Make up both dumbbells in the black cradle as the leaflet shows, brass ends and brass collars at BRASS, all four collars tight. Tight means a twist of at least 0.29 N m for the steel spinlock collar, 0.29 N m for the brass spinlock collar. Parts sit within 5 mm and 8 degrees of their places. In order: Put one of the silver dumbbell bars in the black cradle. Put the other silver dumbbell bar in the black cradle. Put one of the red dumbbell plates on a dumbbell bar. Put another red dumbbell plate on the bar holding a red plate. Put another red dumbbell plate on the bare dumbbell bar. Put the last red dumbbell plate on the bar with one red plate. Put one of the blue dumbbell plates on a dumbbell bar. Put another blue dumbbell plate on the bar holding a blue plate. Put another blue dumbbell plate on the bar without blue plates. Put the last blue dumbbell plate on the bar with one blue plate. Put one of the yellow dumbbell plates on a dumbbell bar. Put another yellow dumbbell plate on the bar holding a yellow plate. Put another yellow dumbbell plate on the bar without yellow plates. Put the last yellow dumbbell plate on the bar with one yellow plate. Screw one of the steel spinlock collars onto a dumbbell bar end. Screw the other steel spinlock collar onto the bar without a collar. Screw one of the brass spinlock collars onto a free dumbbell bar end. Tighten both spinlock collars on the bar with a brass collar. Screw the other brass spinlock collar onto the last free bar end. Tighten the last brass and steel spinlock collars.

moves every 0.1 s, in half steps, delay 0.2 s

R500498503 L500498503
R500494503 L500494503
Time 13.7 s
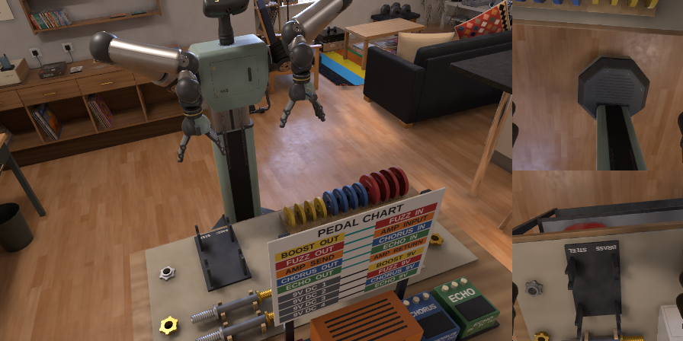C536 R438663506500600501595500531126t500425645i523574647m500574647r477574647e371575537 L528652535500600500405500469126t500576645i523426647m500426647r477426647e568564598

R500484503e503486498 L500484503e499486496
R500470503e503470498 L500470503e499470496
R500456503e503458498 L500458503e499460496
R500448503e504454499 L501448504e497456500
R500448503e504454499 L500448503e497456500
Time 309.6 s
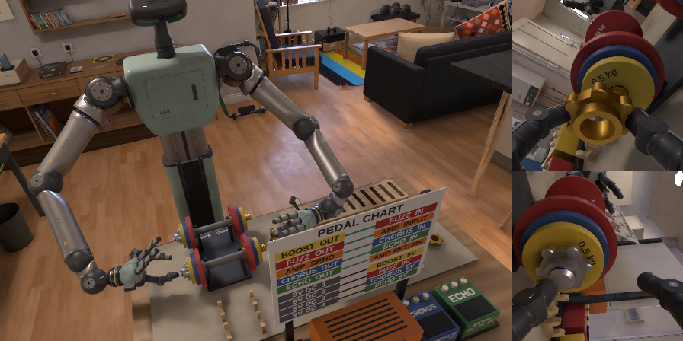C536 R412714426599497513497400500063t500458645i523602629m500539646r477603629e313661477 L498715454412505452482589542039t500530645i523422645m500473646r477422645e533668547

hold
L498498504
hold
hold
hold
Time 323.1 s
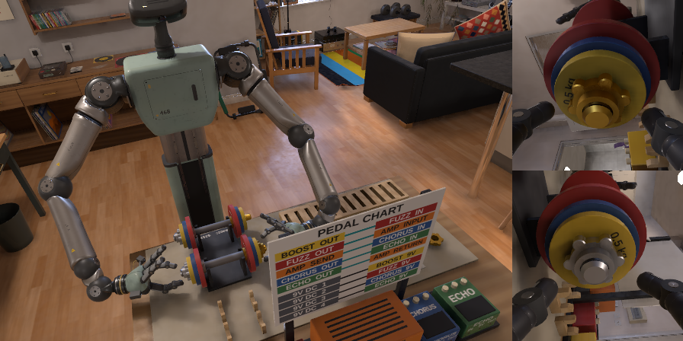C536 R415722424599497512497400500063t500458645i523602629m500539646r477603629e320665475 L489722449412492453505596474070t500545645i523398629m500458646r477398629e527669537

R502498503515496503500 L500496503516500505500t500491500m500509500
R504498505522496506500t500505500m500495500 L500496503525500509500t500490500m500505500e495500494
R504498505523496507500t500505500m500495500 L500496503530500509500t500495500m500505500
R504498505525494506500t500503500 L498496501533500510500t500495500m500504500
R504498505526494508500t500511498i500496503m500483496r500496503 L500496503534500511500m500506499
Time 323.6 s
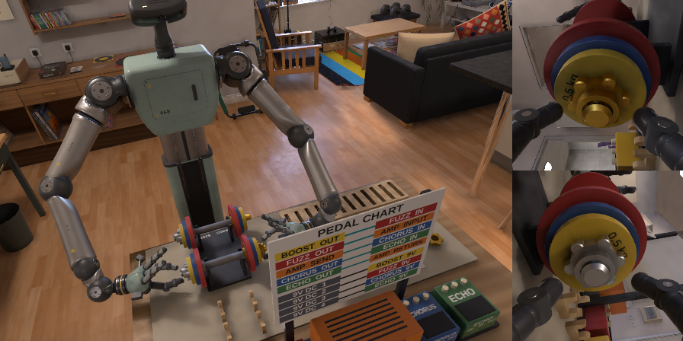C536 R416722424599499514500401488054t500463645i523602629m500534646r477603629e320665474 L489722448413494452500599488055t500537645i523398629m500464647r477398629e527670537

R504498505525494509500t500502500i500501500m500499500r500500499 L498496504534502511500t500488498i500505504m500519496r500503502
R504498505523494507500r500501499 L498496504534502511500t500499500i500499500m500501500r500500499
R504498505525494506500 L498496501533500510500t500501500i500499499m500496501r500499499
R505498504525496506500 L498496501533500510500
R504498505521496507500 L498494501534500511500e501500502
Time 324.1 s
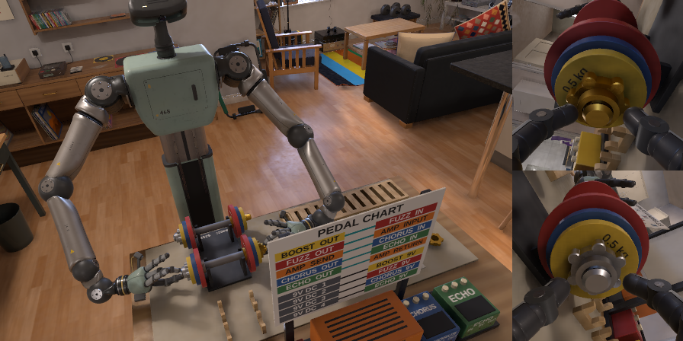C536 R417722425598501519508407465044t500468645i523602630m500529646r477602629e322664472 L489722448413501451490597520038t500530644i523399631m500475645r477399630e526670538

R504498505516496505500 L498494501534500511500
R509498505 L500496503530500509500e503498500
R513498507 L497496502522500508500
R509496505500500500500 L490496500514500505500
L486496498507500502500
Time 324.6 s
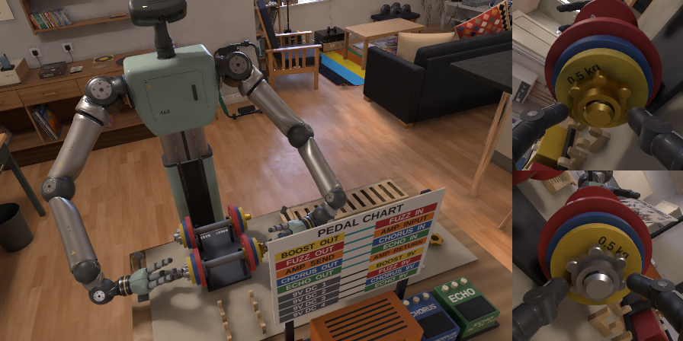C536 R419722426597502522513413452046t500467645i523602629m500531646r477603629e325663470 L489722448412507452481586548047t500533645i523398629m500469646r477397629e527671540

L490498500
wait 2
Rt500502500m500498500 Lt500498500m500502500
Rt500505500m500495500 Lt500495500m500505500
Rt500509500m500491500 Lt500491500m500508500
Rt500511500m500489500 Lt500489500m500510500
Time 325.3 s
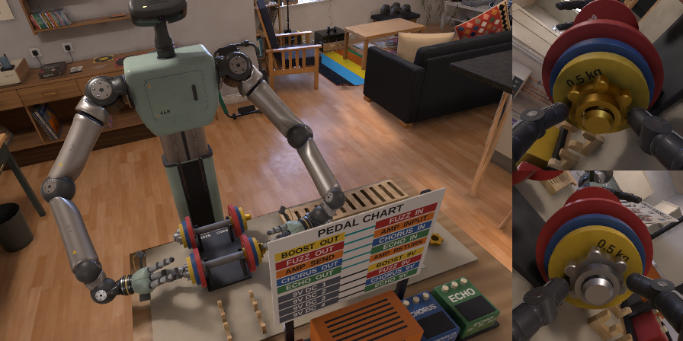C536 R419722426597502522513413451045t500468645i523602629m500530646r477603629e325664470 L488722448412508453479583552045t500532645i523398629m500470646r477397629e526672540

Rt500501500m500498500 Lt500499500m500501500
Rt500508498i500498502m500488496r500497503 Lt500497499i500502502m500506498r500502502
Rt500517494i500494505m500474489r500495505 L496496501t500494498i500504504m500510497r500504503
Rt500525490m500464482r500494505 Li500505504m500509498r500504503
R500500503504500502500i500494505r500494505 L496496501497500500500t500493499m500509498r500503502
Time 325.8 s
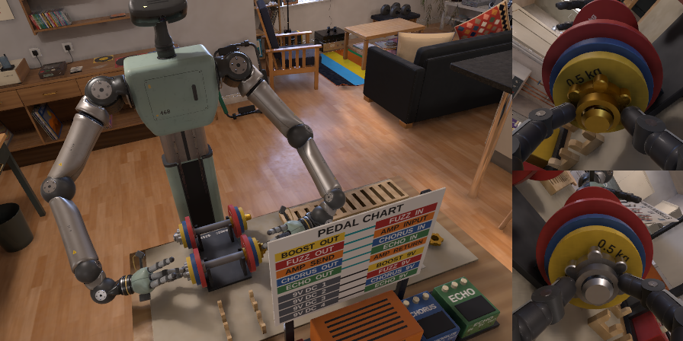C536 R419722426597502522513413452031t500474645i523602630m500523646r477602630e325664470 L488722448412508453479583552034t500527645i523398630m500476646r477398630e526672540

R504498505515500506500t500525490i500494505m500463482r500494505 L490498500486500495500t500492498m500510497r500504503
R511498507527500509500i500493505r500494505 L484498499477500493500i500503502m500512497r500504503
R513498507531498511500i500493505r500493505 L480498500473500491500t500491498i500504503m500513497r500504503
R517498509533498513500i500493504 L477498500471500492500t500490498i500504503m500514496r500504503
R517498509534498511500i500494504 L477498500471502492500i500503503m500515496
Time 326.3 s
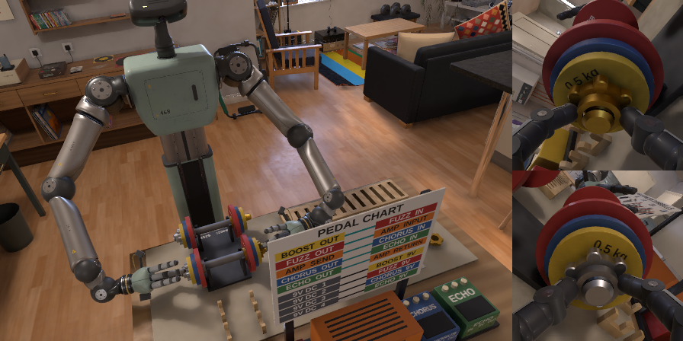C536 R419722426598503522516422440030t500476644i523592638m500523646r477593638e325664471 L488722448413506452483589542032t500526644i523404634m500477646r477405635e526672541

R517498509534498511500i500495503r500498501 L477498500471502492500t500488497i500503502m500517495r500503502
R517498509534496511500i500495503r500498501 L476498498471502492500
R517498509534496511500i500498501r500497501 L476498498470502491500t500487496i500501500m500519494r500503502
R517498509534496511500i500498501r500496502 L478498497470502491500t500486496i500502501m500520493
R517498509535496513500r500496502 L476498498471502492500i500503502m500522493r500503502
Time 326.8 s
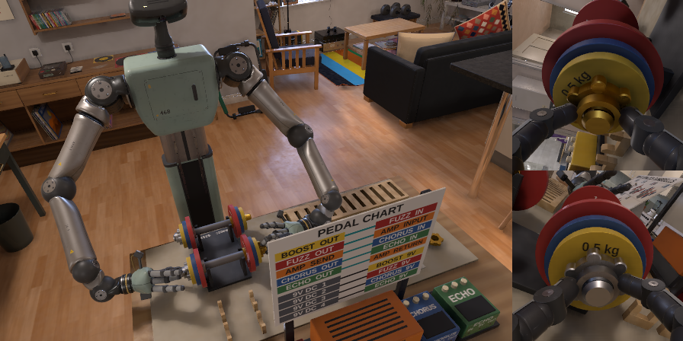C536 R420722426597505523522445419030t500476644i523584643m500523646r477587641e325664470 L487722448413501450490598518031t500526644i523409638m500477646r477409638e527672542

R517498509535496513500i500499500r500495503 L477498500470502491500t500485495m500523492
R516498511534498511500 L477498500473502491500t500484495i500503502m500524491r500503502
R517498512522498506500i500498501 L476498501482502494500t500483495m500526490
R515498513i500497501 Lt500483495i500503501m500528489r500503502
R515498513507498502500 L472496504493504501500
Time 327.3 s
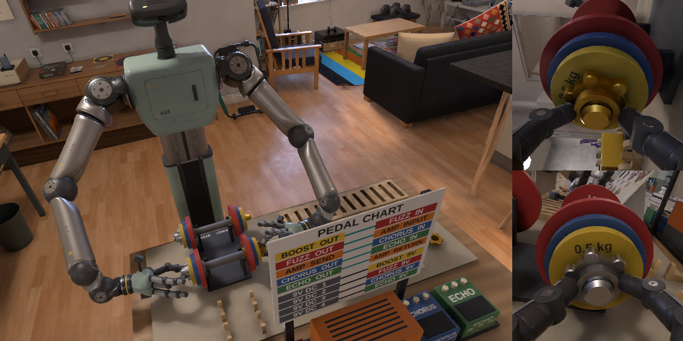C536 R420722425597508525526471408030t500476644i523582644m500524646r477581644e328663469 L488722447413497450499600496032t500525644i523412640m500476646r477412640e527671541

Lt500481494i500502501m500530488r500503501
Li500502501m500531487
R514498515508498501500m500463482r500501499 L474496505
R510498513t500515495i500507497m500474490r500507496 L478496504t500488497i500496498m500521493r500495497
R506498511t500499499i500516491m500495498r500516490 L482496506t500502500i500489494m500503498r500489493
R502498509t500490501i500518488m500509500r500518488 L486496508t500510501i500483488m500491500r500483488
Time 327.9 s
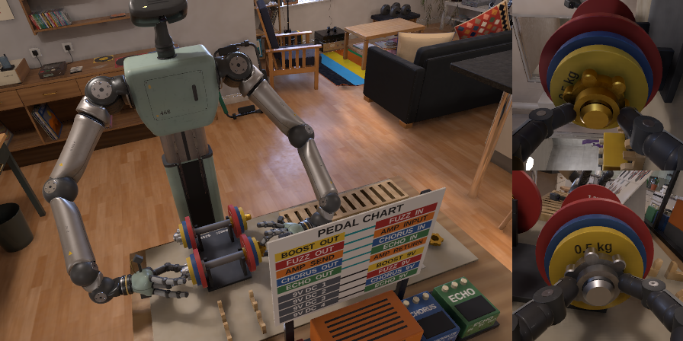C536 R420722425596508525526472408030t500476644i523579645m500524646r477580645e328663468 L488722447413497450499600495032t500525644i523416642m500476646r477417642e527671540

R498498507t500488501i500516488m500511500r500515488 L493496511t500512501i500486490m500489500r500486490
R490500503t500486501i500511491m500512500 L500498513t500513502m500488501
R486498498i500505496m500507500r500505496 L509498508t500510501m500495500r500496497
R490498497t500497500i500503498m500501500 L508498504t500503500m500499500
Rt500501500 Lt500499500
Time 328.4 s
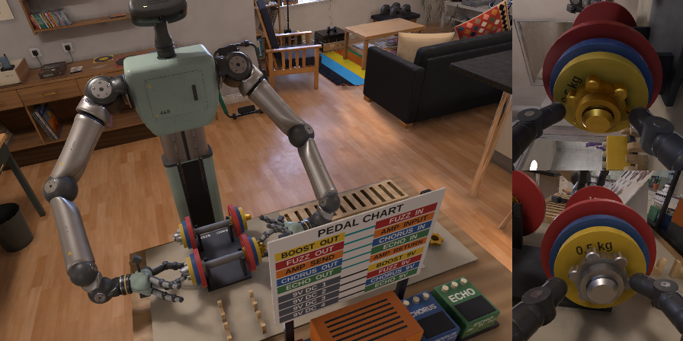C536 R418722426596508526527475407052t500465645i523601630m500534646r477601630e328663468 L488722449413496452499600493053t500536645i523398629m500466646r477399630e527671540

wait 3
Lt500499500
R498498504
L500498503
hold
hold
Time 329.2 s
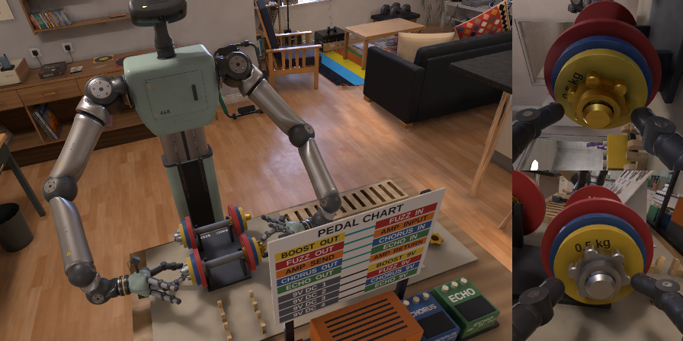C536 R418722425596508526527475407053t500464645i523603629m500534646r477603629e328662468 L489722449412495452499600493053t500536645i523397629m500465646r477397629e528670539

R500498503493500498500t500502500m500498500 L500496503507500502500t500498500m500502500
R500498500486500495500t500503500m500496500 L498496504515500503500t500497500m500504500
R500498500479500493500t500511498i500497502m500484497r500497502 L498496504523500507500t500489498i500502502m500517497r500504504
R502496499475500491500t500502500i500499500m500499500r500499500 L498496504527500509500t500498500i500500499m500502500r500499500
R500498500477500493500i500501499r500501499 L498496504527500509500
R503498500481500495500 L497496502523500507500r500499499
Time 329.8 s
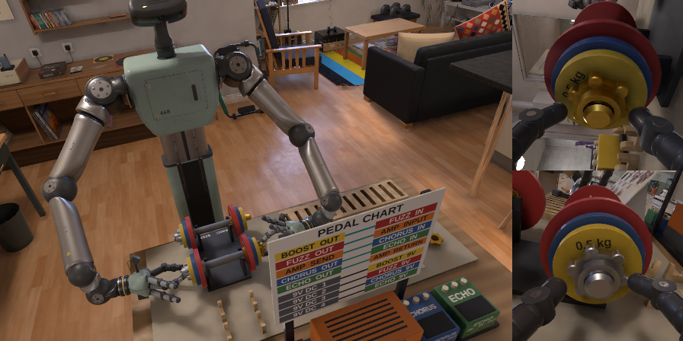C536 R418722425596507526527466410044t500467644i523602630m500529646r477602630e328662468 L489722449413498451496600503044t500533645i523398630m500471646r477398629e528671540

R507498502489502496500m500503501 L492496499514500505500i500498498r500499499
R512498506496502498500 L486498498507500502500i500498498
R509498505 L490498500m500499500
hold
Li500498498
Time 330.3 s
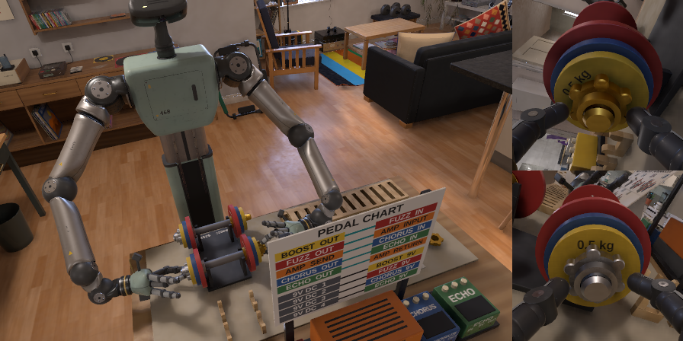C536 R419722425597506524524452415046t500468645i523603629m500532647r477603629e327663469 L487722449413501451490597520046t500532645i523402633m500469646r477399630e527672542

Li500495496
Rt500501500m500498500 Lt500498500m500501500
Rt500505500m500495500 L497496502t500495500m500505500
Rt500508500m500491500 Lt500491500m500508500
Rt500511500m500489500 Li500498498m500511500
Rt500501500m500495500 Lt500499500m500504500
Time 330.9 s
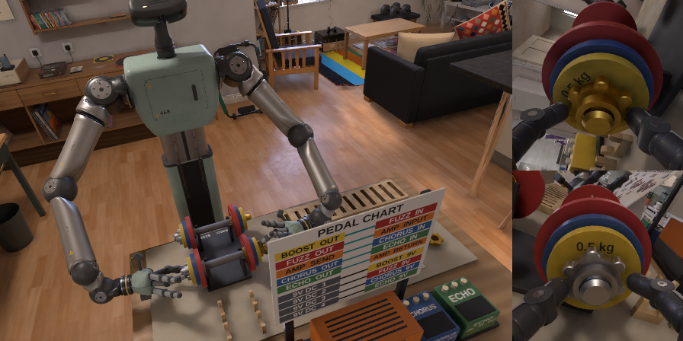C536 R420722425597506524524452415044t500469645i523603629m500530647r477603629e327663469 L487722448413501451490597521044t500531645i523399631m500470646r477399630e527672542

Rt500505498i500498502m500492497r500498502 Lt500495498i500500499m500506498r500500499
R501496502502500499500t500506498i500495505m500491496r500495504 L496498501497500500500i500501500r500501501
R505496504514500505500t500511497i500494505m500488496r500495504 L490498500486500495500t500491498i500501500m500508498r500501501
R509496505525500509500t500511497i500496503m500488496r500496504 L484498499474500492500i500499499m500509498
R513496507531498511500t500512497i500498501m500486496r500494504 L480498500467500490500t500492499i500498498m500510498r500501500
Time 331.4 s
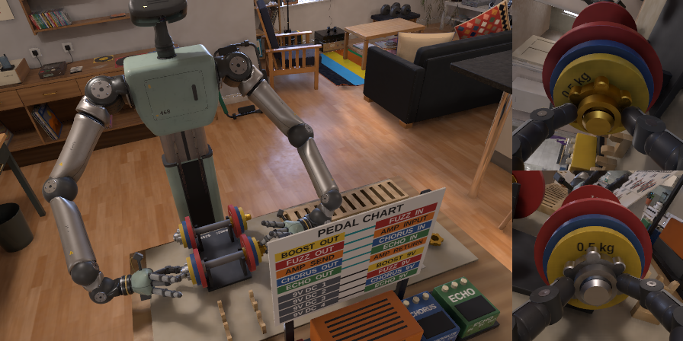C536 R420722425597506524524453415032t500473645i523602630m500522646r477601630e328663469 L487722449413501451490597520033t500527645i523402633m500477646r477401632e527672542

R516496508533498510500t500512497i500501499m500485495r500494504 L477498500467502490500t500492498i500498498m500511497r500502501
R517496509522500506500t500513497i500502498m500483495 L474498502478502494500t500491498i500498499m500512497r500502501
Rm500482494r500497503 L475498504490502497500t500490498i500498498m500514497r500505504
Rt500514496i500502498m500480493r500497502 Lt500489498i500498498m500516496
Rt500515496m500479493r500496502 Lt500488497i500501500m500517495r500505504
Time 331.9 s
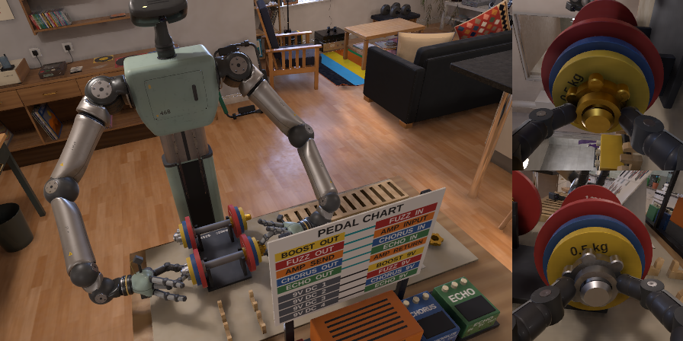C536 R420722425596508526527475407031t500474644i523593637m500522646r477592637e329663467 L487722448413496450497600498032t500526644i523406636m500476646r477403633e527672542

R516496511507500499500t500516495i500503498m500478492r500499500 L475496504494504499500i500504503m500518495r500504503
R517496509515500503500t500517495m500477492r500498501 L474498502485504497500t500487496i500506504m500519494
R517496509525500506500t500518495i500503498m500475491r500498502 L475498504477504493500t500486496i500506504m500521493
R516496511522500506500 L475498504481502495500
Rt500519494m500473489r500497502 L474496505t500485496i500503502m500524492r500501501
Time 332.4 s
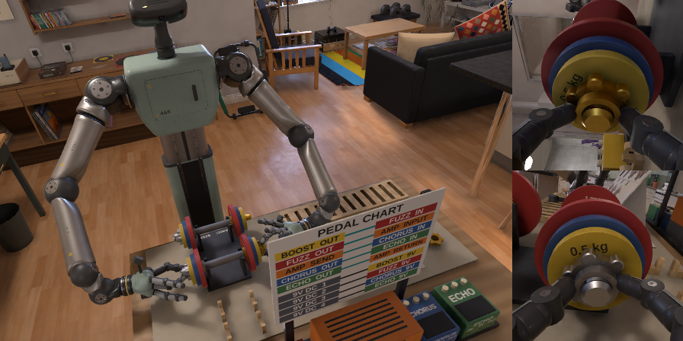C536 R420722425596508526527477407031t500474644i523592638m500522646r477589639e330663467 L487722448413496450498600494032t500525644i523407637m500476646r477409638e527672541

Rt500520493i500499500m500472488r500498501 Lt500484495i500503502m500525491
Rt500521493i500499501m500470487 Lt500483495m500526490
R517500509507502502500i500499501m500469487r500498501 L474496505492504499500t500482494i500502501m500527489r500499499
R517500509514502505500t500522493i500496503m500468486r500497501 L474498505485504497500t500481494i500502501m500529489
R519500508522502506500t500523492i500498501m500467485 L474498505478504494500
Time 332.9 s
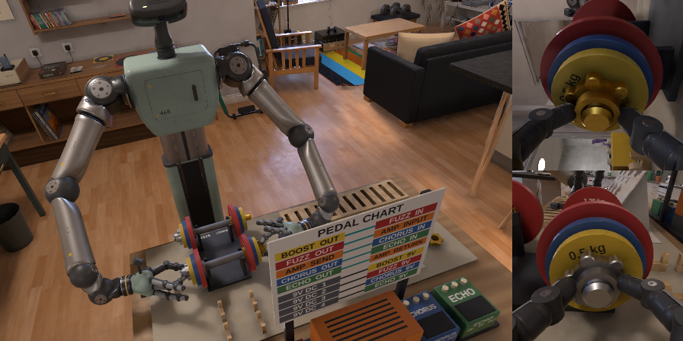C536 R420721425596508528529484405031t500474644i523592638m500523646r477586641e331662466 L487722448413495450501599489032t500525644i523413641m500476646r477410639e527672542

Rt500524492m500466484r500497502 L472498506481506495500t500480493i500502501m500531487r500502501
R520502510511502504500t500525491m500465483r500497501 Lt500479493i500503501m500532486r500504503
Ri500502499m500464482r500497502 L471498508493504501500t500478492i500503502m500533485r500505503
Li500503501m500535484
Rt500526490i500503498m500463481r500498501 Lt500477491i500503501r500501500
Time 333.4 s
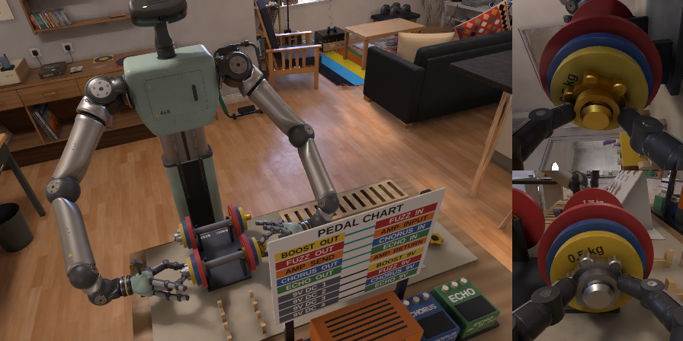C536 R420721425595508529529492405031t500474644i523587641m500523646r477582643e332661466 L488722448413494451504598481032t500525644i523415642m500475646r477410639e527671540

R517502509m500464482 Li500502501r500501500
R513502507t500517495i500504497m500474489r500505497 L473498508t500485495i500495498m500525490r500496497
R508502507t500499500i500507495m500497498r500514492 L477498510t500502500i500485492m500504498r500488492
R504502505t500487501i500514489m500514500r500518489 L481498512t500514501i500486492m500488500r500485489
R497502502t500484501m500517500 L484498512t500517501i500487491m500484500r500488491
R488502501498502501500t500482501m500519501r500512491 L490500513t500519501m500481500r500493494
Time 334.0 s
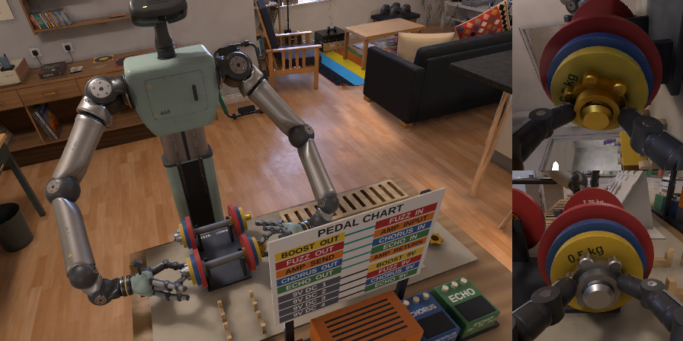C536 R420721425595509529529493405031t500474644i523589640m500523646r477584642e332661465 L488722448413494451504598480032t500525644i523413641m500476646r477410639e527671540

R482500499489502499500i500507494m500508500 L501496507t500516501i500495496m500491500
R479500496479504499500t500496500i500504496m500502500 L515496506t500505500i500496496m500498500
R479500496469504499500t500501500i500504496m500499500 L526496508500500500500t500499500
R478500497463504498500i500502498 L538492513506500501500i500497497
R479496499462502497500e461490512 L546482517510500503500t500497500m500501500
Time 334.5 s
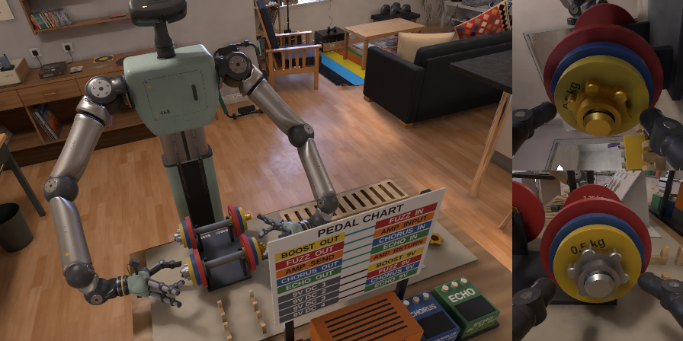C536 R417721424596511526528486405066t500457645i523601631m500540646r477602630e329661467 L488722449412492452503598478067t500544645i523400632m500459646r477398629e527670540

R481486505464502495500e457488516 L533464523508500504500
R482472509462502494500 L512444526508500504500
R482458516463502491500 L501436530507502502500
R483448521463500488500 L500432533506502501500i500496496
R484444522465500487500 L497434532505500504500
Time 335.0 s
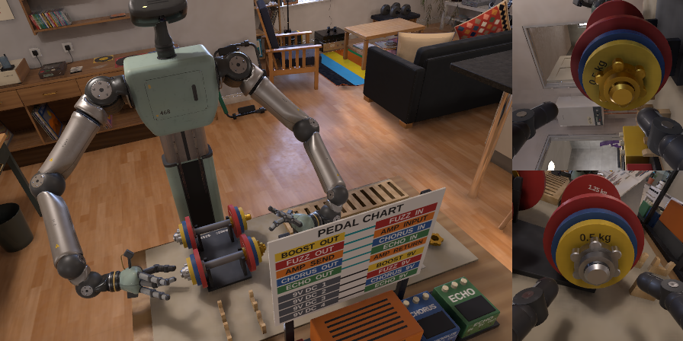C536 R412719424597516520525453415063t500459645i523603629m500539646r477602629e316659472 L496715453413494452501599485063t500541645i523400632m500460646r477398629e533668546

R486444521465500487500 L497438532505500504500
R483446521465500487500 L496438534505500504500
R484446522465500487500 L494438538505500504500
R486448524465500487500 L489442541504500502500
R486448528465500487500 L488444543504500502500
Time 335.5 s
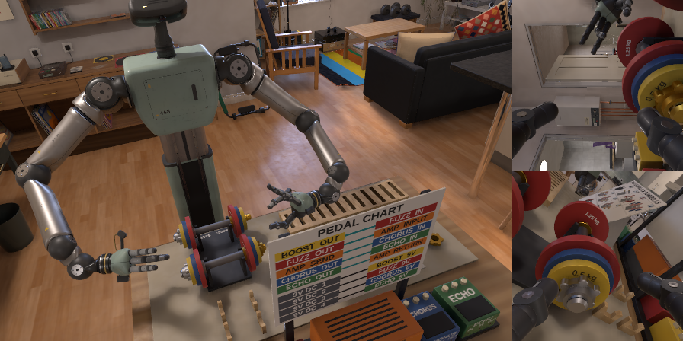C536 R408705429598511515518425436063t500459645i523603629m500539646r477602629e303654480 L496698461413495452500600491063t500541645i523400632m500461646r477398629e536669565

R484446535465500487500 L489446544504500502500
R483442543465500487500 L487448545504500502500
R484440551465500487500 L484448548502502503500
R484440558465500487500 L481452548502502503500
R484444558465500487500 L483458543502500503500
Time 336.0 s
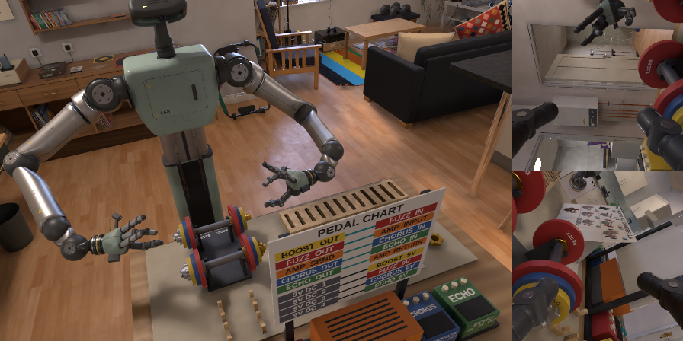C536 R404690437599505513509407465063t500459645i523603629m500539646r477602629e292647488 L493683472413497451499600496063t500541645i523400632m500461646r477398629e536669582

R485446555467500487500 L487464535502500503500
R489456544474500490500 L493480521
R493470533481500492500
R498486517489498496500
R499496506 L500498500
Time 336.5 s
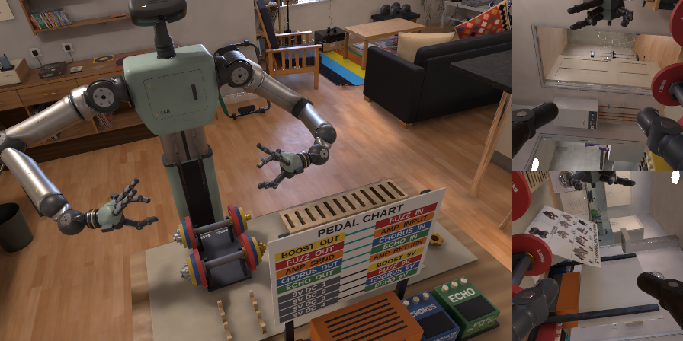C536 R400675451599498512499400495063t500459645i523603629m500539646r477602629e282634496 L489673482413497451497600498063t500541645i523400632m500461646r477398629e534669593

hold
hold
R498498504
B500507506
B499519517
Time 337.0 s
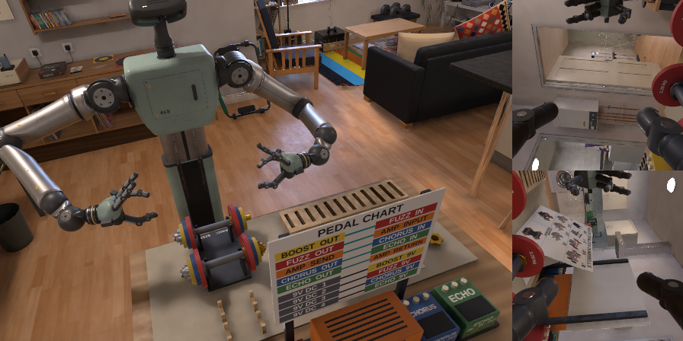C536 R400673453599497513497400500063t500459645i523603629m500539646r477602629e282632496 L489673482413496451497600498063t500541645i523400632m500461646r477398629e534669593

L505500504500500500500 B499533530
B498544541
B497553549
B496559554
B496563558
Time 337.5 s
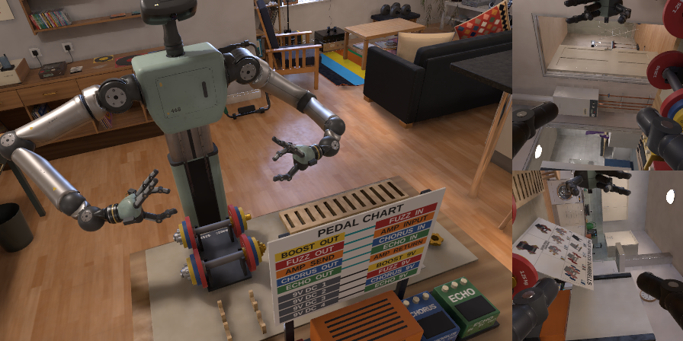C536 R415674456598497519497400500063t500459645i523603629m500539646r477602629e300632491 L502673490416497446497600498063t500541645i523400632m500461646r477398629e543668608

B496562558
B496558554
B497551548
B498543541
B499531530
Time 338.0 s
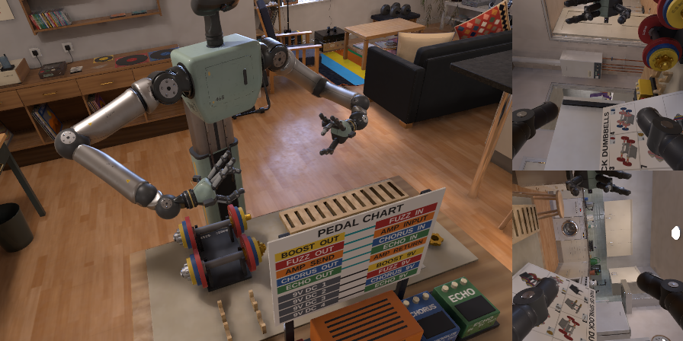C536 R473673477591497541498400499063t500459645i523603629m500539646r477602629e347632484 L551674530430496429497600497063t500541645i523400632m500461646r477398629e561669649

L492498496 B499519518
B501508508
B507507510
B517515522
B526526535
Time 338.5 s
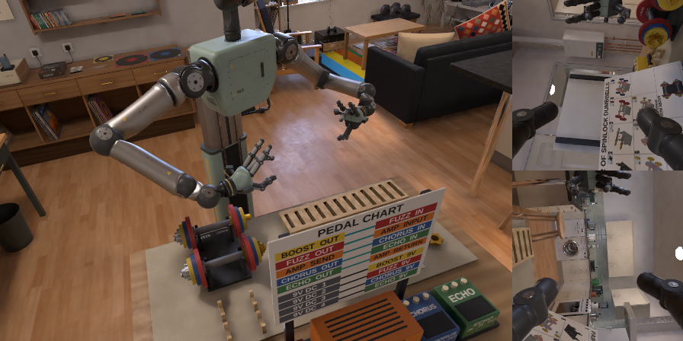C536 R496673489587497549498400499063t500459645i523603629m500539646r477602629e370632484 L568674550437496422497600497063t500541645i523400632m500461646r477398629e567669669

B534535546
B539541554
B542545559
B542545559
B541544559
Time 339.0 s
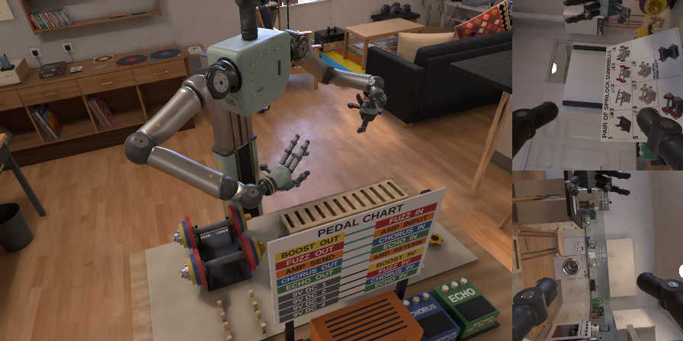C536 R532673494579497561497400498063t500459645i523603629m500539646r477602629e408632472 L594674564449496414498600497063t500541645i523400632m500461646r477398629e577668683

B538539555
B532533546
B525525535
B516517523
hold
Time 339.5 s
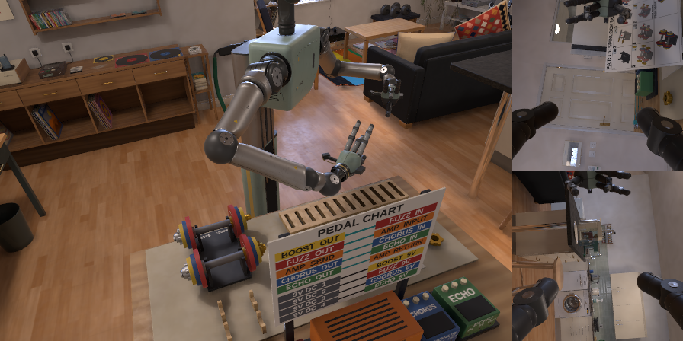C536 R583673512565497576498400498063t500459645i523603629m500539646r477602629e465632464 L629674593468496405498600497063t500541645i523400632m500461646r477398629e587669705

hold
hold
hold
hold
hold
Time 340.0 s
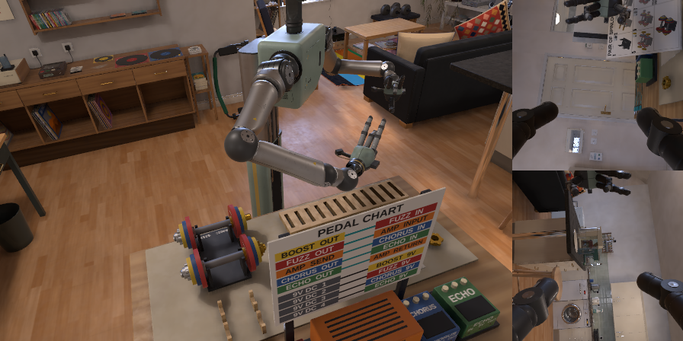C536 R590673516562497579498400498063t500459645i523603629m500539646r477602629e476631465 L634673599472497404499600497063t500541645i523400632m500461646r477398629e589669710

hold
hold
hold
hold
R505504494495502506500t500499500m500501500
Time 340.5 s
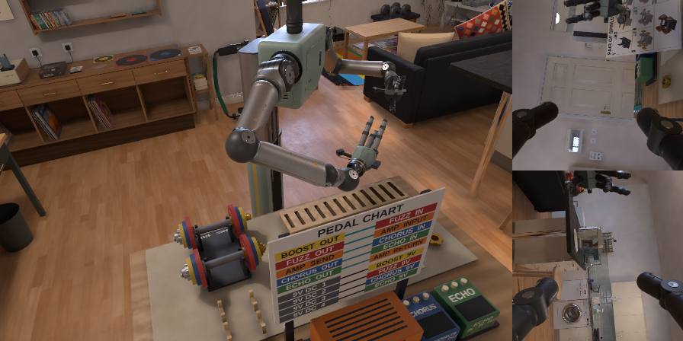C536 R591673516562497579498400498063t500459645i523603629m500539646r477602629e476632464 L635674600472496404499600497063t500541645i523400632m500461646r477398629e589669710

R516512485490506513500
R523518477482510519500
R526522472478512524500
R531524468478514527500
R533524467476514528500
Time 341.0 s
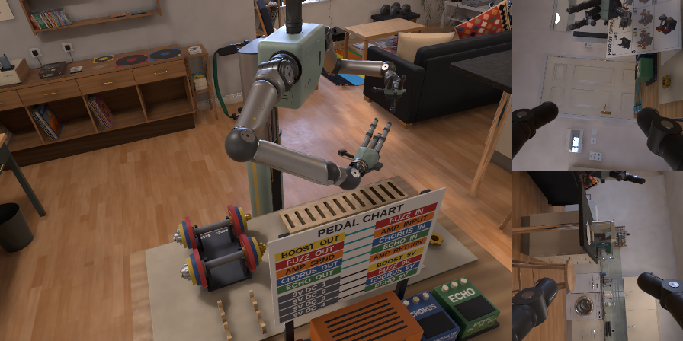C536 R593676514564505577505400503064t500458645i523603629m500540646r477602629e477630464 L635674599472496404499600497063t500541645i523400632m500461646r477398629e589669710

R533524467475514527500
R533526467475512527500
R534528469476512528500
R537528469476514528500
R540532467475514527500
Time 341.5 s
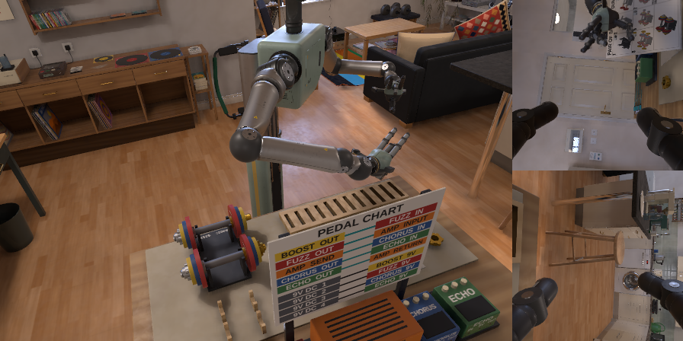C536 R603684503567540563533408523064t500458645i523603629m500540646r477602629e481631463 L635674599472496404499600497063t500541645i523400632m500461646r477398629e589669710

R543536467475514527500
R545540467476516528500
R549542465476516528500
R549542465476514528500
R547540466476514528500
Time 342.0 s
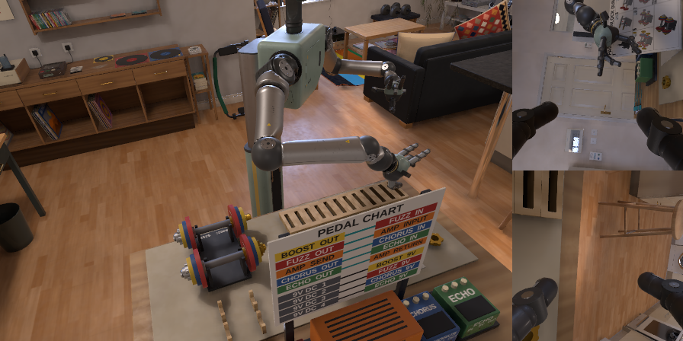C536 R615695494560568543558427535064t500458645i523603629m500540646r477602629e497639462 L635674599472496404499600497063t500541645i523400632m500461646r477398629e589669710

R543540467475516527500
R535540467475516527500
R529540465475516527500
R523540462475514527500
R517542459475514527500e584476521
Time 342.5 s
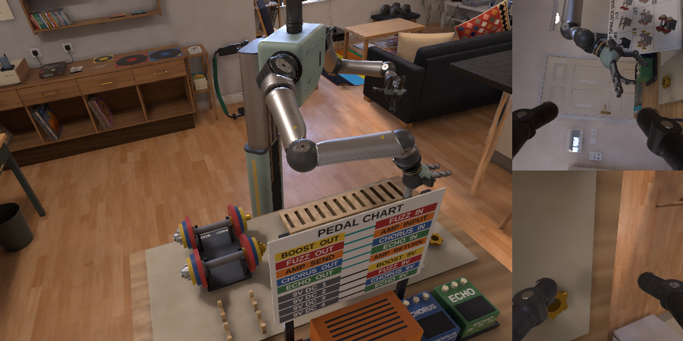C536 R626706484546586522577450538064t500458645i523603629m500540646r477602629e522643464 L635674599472496404499600497063t500541645i523400632m500461646r477398629e589669710

R512540460475516527500e583464522
R508538458475516527500e583466529
R506536462477514526500e581474536
R504530469480512520500e571480536
R503520478485508514500e552488531
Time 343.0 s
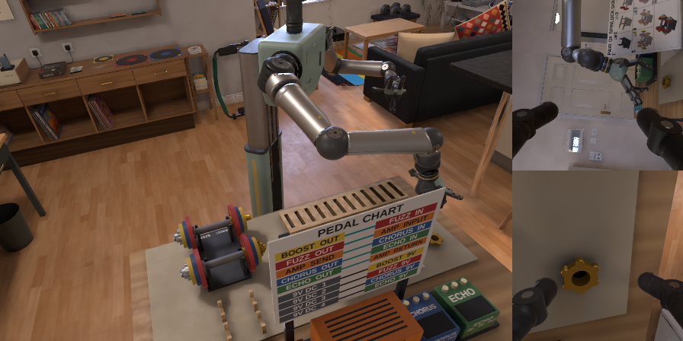C536 R631719472521598494592482534064t500458645i523603629m500540646r477602629e544637471 L635674600472496404499600497063t500541645i523400632m500461646r477398629e589668710

R499508488492504506500
hold
R494500499
hold
hold
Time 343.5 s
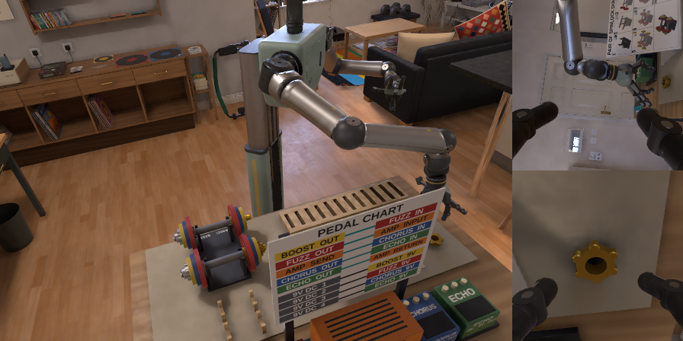C536 R632724466509598483596497529064t500458645i523603629m500540646r477602629e555634476 L635674600472496404499600497063t500541645i523400632m500461646r477398629e589669710

hold
R498500501
R498500501
hold
hold
R501520489t500503500m500496500
